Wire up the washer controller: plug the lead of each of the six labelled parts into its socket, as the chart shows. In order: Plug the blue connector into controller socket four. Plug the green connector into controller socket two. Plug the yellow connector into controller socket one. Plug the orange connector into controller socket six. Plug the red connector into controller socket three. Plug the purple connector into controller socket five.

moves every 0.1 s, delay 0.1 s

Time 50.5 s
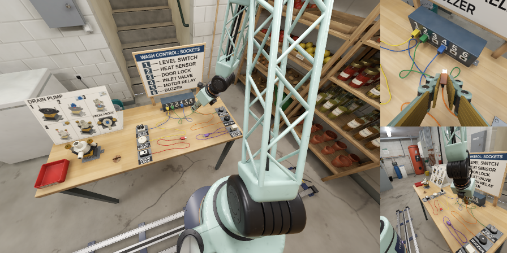C554 R509663411468587536576501565017e537472361

R497501513501519499500
R496503514501519499500
R495508516501518499500
R495513518501516499500
R495514516501510499500
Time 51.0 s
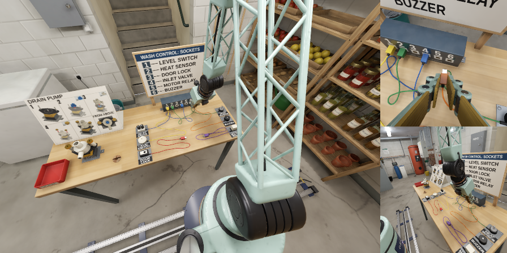C554 R508665419482587545594501535017e525475363

R496514512
R497508506
hold
hold
R500499501
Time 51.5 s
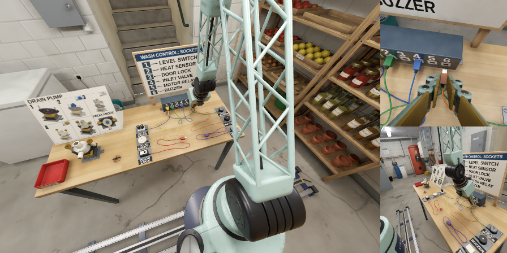C554 R506670423485587546595500530017e522479367

R500500501
hold
R500500501
R500500503
R499500506500501500500
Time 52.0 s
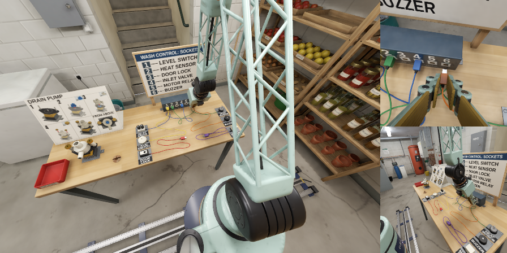C554 R506670424485587547595500530017e522479367

R498500506
R498501506
R498500506
R498500508
R498499509
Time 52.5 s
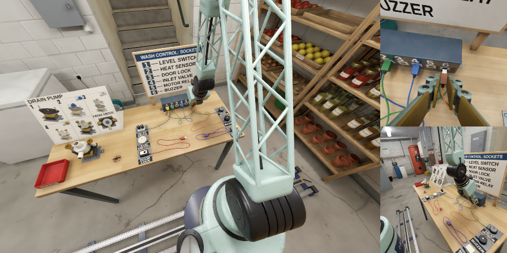C554 R505670427486587546596500529017e522480367

R497500510
R497500511
R497500511
R497500511
hold
